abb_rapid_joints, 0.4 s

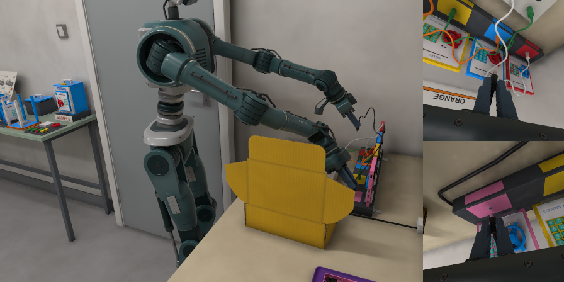R joints 62 14 -95 51 29 -59 96, 646 -190 72, 56 -32 -76, 52 86 2, 10. L joints 71 -1 -80 45 36 -66 56, 687 26 213, 59 11 -80, -6 99 9, 10. Torso joints 499. Base. Camera 379 -1279 676, -17 91 -38, 99 16 -6
T_ROB_R: MoveAbsJ [61.8,14.3,-95.4,51.3,29.1,-58.8,96.2], vmax, fine, tool0;
T_ROB_R: g_MoveTo 10.3;
T_ROB_L: MoveAbsJ [71.2,-1.2,-79.7,45.1,36.2,-65.8,56.4], vmax, fine, tool0;
T_ROB_L: g_MoveTo 10.2;
Set_torso [498.7];
Set_base [0.0,0.0,0.0];

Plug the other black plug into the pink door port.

T_ROB_R: MoveAbsJ [60.8,13.2,-95.4,48.9,28.6,-57.4,96.3], vmax, fine, tool0;
T_ROB_R: g_MoveTo 0.0;
T_ROB_L: g_MoveTo 0.3;
